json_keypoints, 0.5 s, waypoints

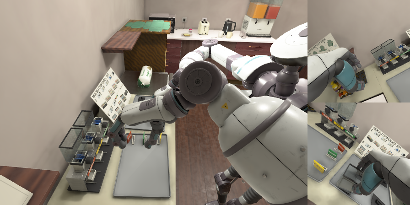R 512 -384 148, 1 0 -100, 99 -17 1, 55, tips 22 20 153, 33 95 155, 9 97 154. L 716 187 492, 16 -3 -99, -97 20 -16, 50, tips 21 -23 153, 34 -93 154, 9 -93 154. Base. Camera 727 517 867, -15 -79 -59, -98 18 1
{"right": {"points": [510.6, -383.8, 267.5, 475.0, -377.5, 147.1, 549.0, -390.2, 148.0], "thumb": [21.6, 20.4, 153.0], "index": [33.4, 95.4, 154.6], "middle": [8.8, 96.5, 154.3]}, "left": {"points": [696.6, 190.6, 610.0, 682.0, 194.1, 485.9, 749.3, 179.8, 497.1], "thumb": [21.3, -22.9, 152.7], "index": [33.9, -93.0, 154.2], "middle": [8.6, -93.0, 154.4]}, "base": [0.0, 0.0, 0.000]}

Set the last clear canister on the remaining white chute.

{"right": {"points": [510.5, -383.8, 262.5, 484.8, -379.1, 142.2, 539.3, -388.5, 142.9], "thumb": [23.4, 44.8, 148.7], "index": [32.3, 81.8, 152.2], "middle": [8.9, 83.0, 151.6]}, "left": {"points": [697.0, 190.8, 609.8, 682.3, 194.2, 485.7, 749.6, 180.0, 496.9], "thumb": [21.4, -23.0, 152.7]}}
